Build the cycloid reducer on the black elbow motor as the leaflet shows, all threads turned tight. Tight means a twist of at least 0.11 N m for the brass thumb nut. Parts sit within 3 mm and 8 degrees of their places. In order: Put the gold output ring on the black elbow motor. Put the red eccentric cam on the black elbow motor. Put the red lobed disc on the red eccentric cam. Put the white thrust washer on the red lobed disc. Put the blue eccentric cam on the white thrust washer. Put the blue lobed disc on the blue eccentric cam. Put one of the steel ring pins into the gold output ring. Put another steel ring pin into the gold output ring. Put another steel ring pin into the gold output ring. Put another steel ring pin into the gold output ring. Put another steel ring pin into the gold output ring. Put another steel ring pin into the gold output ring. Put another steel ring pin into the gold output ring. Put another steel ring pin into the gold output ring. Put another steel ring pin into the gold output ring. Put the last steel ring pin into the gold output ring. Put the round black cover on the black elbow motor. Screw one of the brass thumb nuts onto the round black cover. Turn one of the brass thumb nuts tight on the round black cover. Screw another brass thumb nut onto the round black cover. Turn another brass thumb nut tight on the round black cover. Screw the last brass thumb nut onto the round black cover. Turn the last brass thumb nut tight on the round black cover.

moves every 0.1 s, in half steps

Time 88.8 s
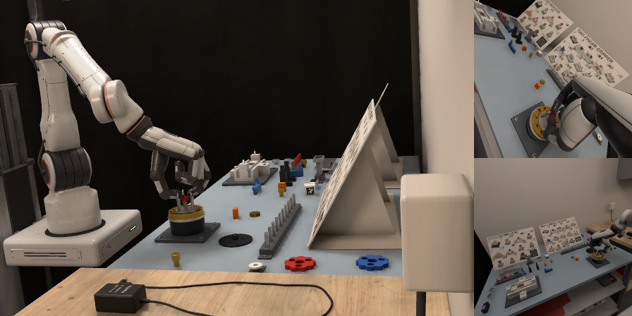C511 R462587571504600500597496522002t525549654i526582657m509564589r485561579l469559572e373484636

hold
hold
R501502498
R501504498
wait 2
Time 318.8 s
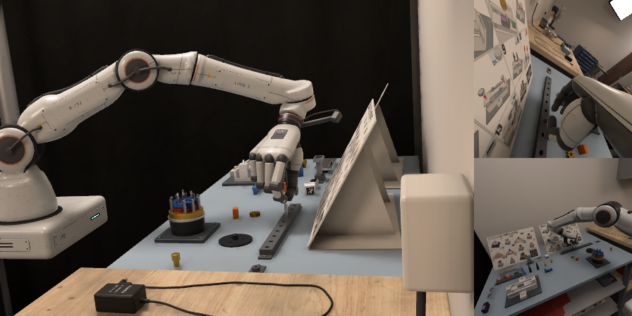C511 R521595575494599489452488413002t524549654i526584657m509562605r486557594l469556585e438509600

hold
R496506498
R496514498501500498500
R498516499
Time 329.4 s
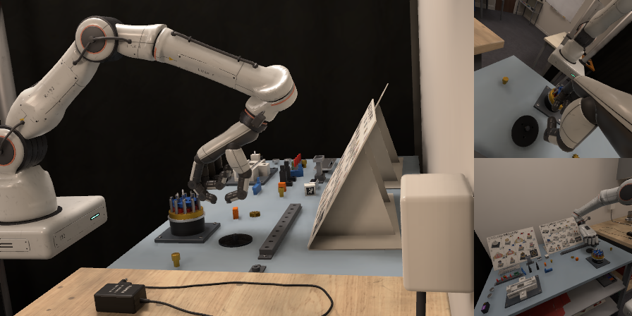C511 R484589559498600500403498524005t524547655i525587657m509562605r486557593l470555584e424490577

R528534460
R530546454
R520554467500498500500
R508556486
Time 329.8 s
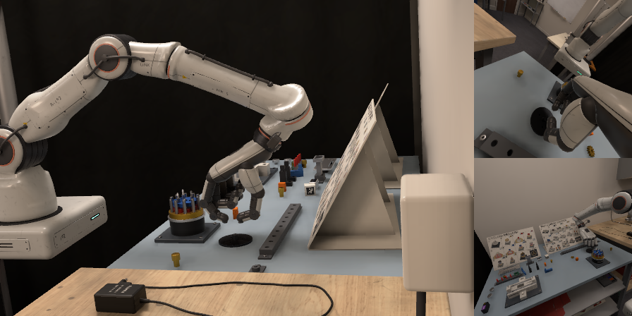C511 R490599552496600501403496524005t524547655i525587657m509562605r486557593l470555584e431500572

R502546496
R498530499
R498514499
hold
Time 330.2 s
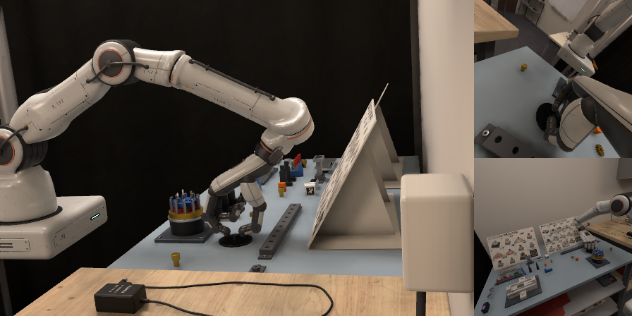C511 R490606551497600501403497524005t524547655i525587657m509562605r486557593l470555584e433503572

hold
hold
Rt500505500i500495500
hold
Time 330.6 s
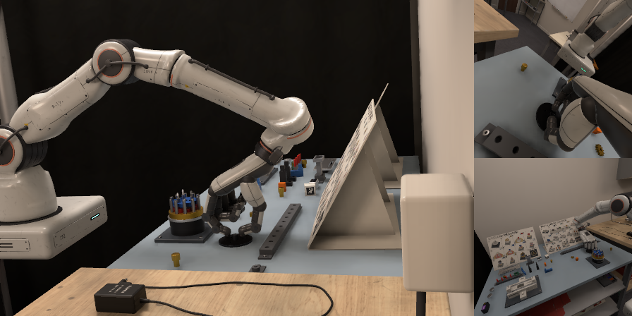C511 R490606551497600501403497524002t524549655i525585657m509561605r486557593l470555584e433503572

Ri500495500
Rt500503500i500494500
Rt500503500i501494500
Rt500503500i501494500
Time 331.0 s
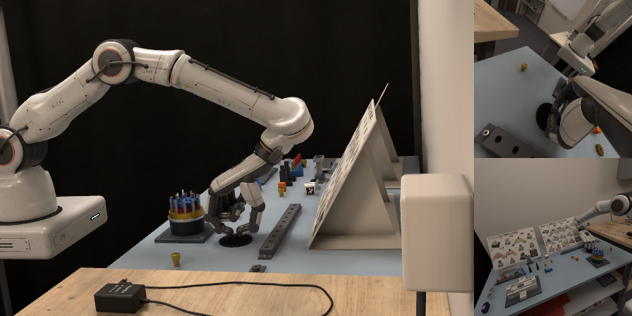C511 R490605551497600501403497524000t524553655i526580658m509561605r486557593l470555584e433503572

Rt500499500i500498499
Rt501502498i501497497m500500499r500500499l500500499
Rt501503498i501496497m500500495r500500496l501500496
Rt501505498i501496498
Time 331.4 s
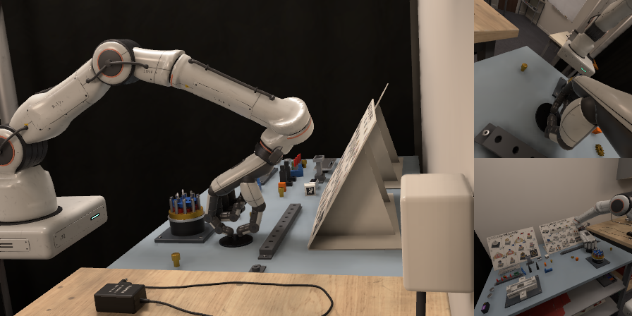C511 R490606551497600501403497524000t524552655i526579657m509562602r486557591l470555582e433503572

R497494501t500503499i500497499m500500495r500500496l501501496
R497484501m500500496r500500496l500501497
R498466499500502500500r499501497
R498444499500504500500m500501498r499501497l500501498
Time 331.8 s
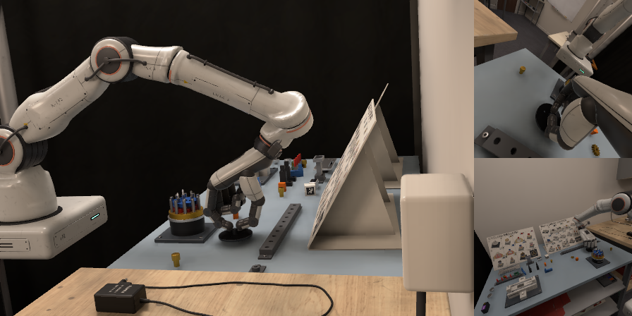C511 R490601551497600501403497525000t524552655i526579657m509562597r486558587l470557578e432502572

R495422502500508500500
R489404506500510500500
R476402516500512500500r500501500
R455410529500514500500t501504498i501496498m500500499r500501499
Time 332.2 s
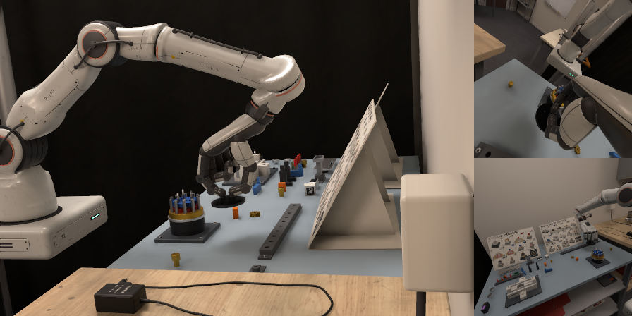C511 R487581554498600501405498532000t524552655i526579657m509562596r486558586l469557577e426493573

R434430542501514503500m500500498l500500499
R421452553501514503500t501505498i501495498m500500497r500501497l500501498
R414472559501514503500m500501497r500501497
R410484562501512503500l501501498
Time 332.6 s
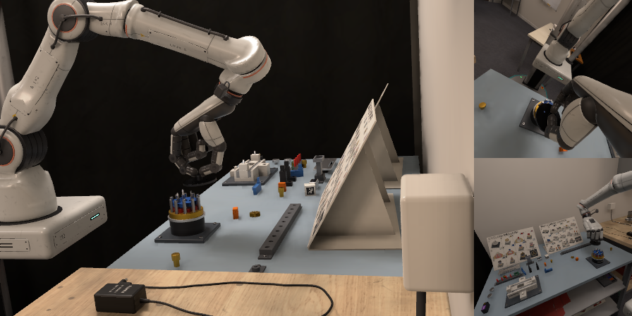C511 R470572565499600500409499542000t524552655i526579658m509563593r486559583l469558575e410477578

R426506551502510505500m500500498
R454532530502510505500
R480538511
R492522503
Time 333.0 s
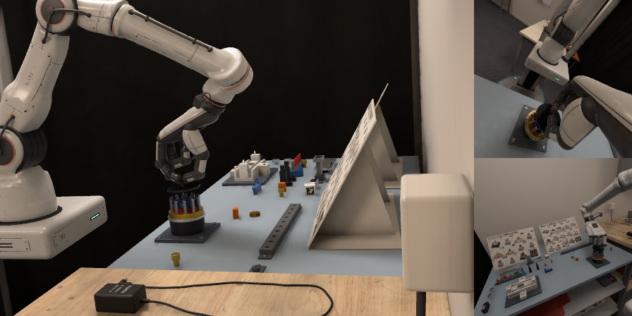C511 R462577571497600501412497546000t524552655i526579658m509563592r486559582l469559575e403472580

hold
hold
hold
R497500501502502501500
R497502503505504504500
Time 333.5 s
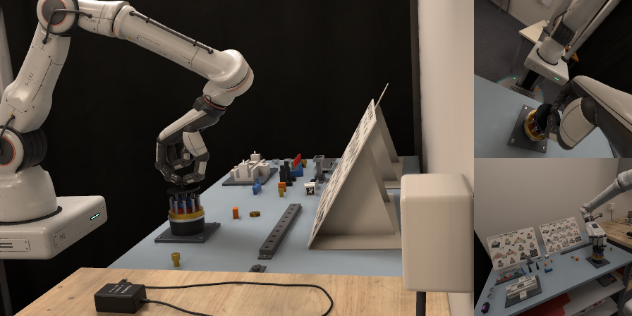C511 R461578571497600502412496547000t524552655i526579658m509563592r486559582l469559575e404472580

hold
R497500501
R497502501
R496504500
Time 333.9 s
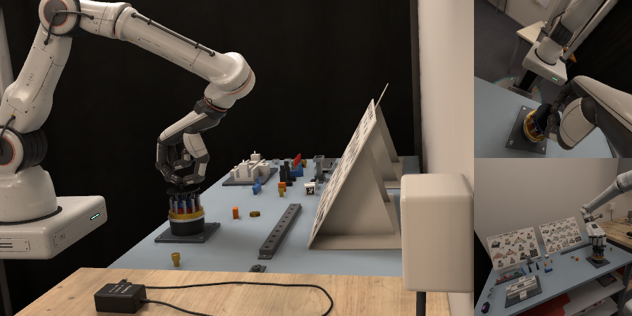C511 R461578572495600503412494548000t524552655i526579658m509563592r486559582l469559575e405473579

R496504498
hold
hold
R497502501
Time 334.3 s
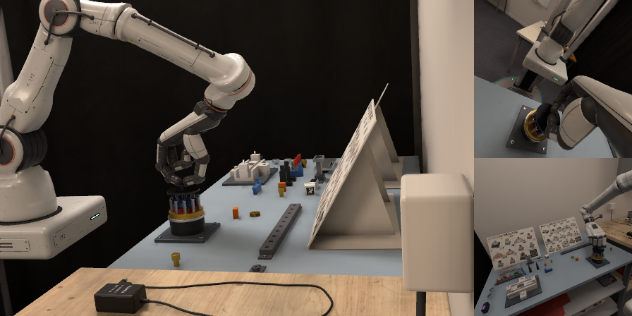C511 R461579572495600503412494548000t524552655i526578658m509563592r486559582l469559575e405473579

hold
hold
hold
hold
R496500498
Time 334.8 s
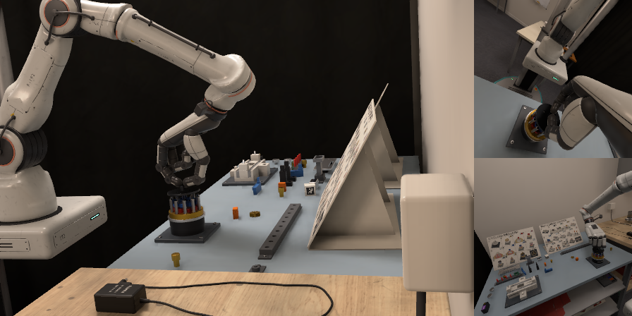C511 R461579572495600503412494548000t524552655i526579658m509563592r486559582l469559575e405473579

hold
hold
R497500501
hold
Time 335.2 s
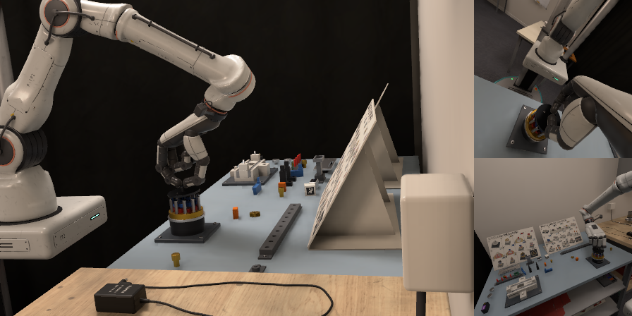C511 R461580572495600503412494548000t524552655i526578658m509563592r486559582l469559575e405473579

hold
R497504501
R497510501
R498512499
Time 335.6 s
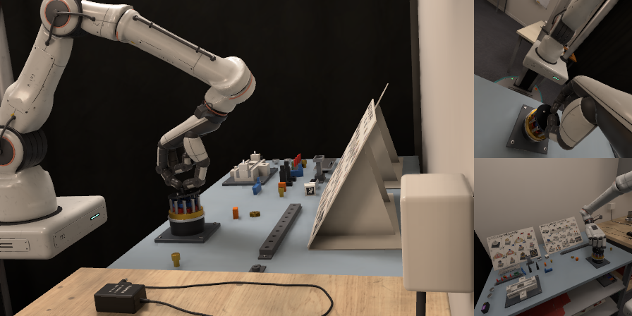C511 R461581572495600503412494548000t525552655i526578658m509563592r486559582l469559575e406474579

R496508498
R496504500
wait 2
Rt500504498i500497498r500501499
Rt500501500i500499500r500500499
Rt500499500i500501500r500499500
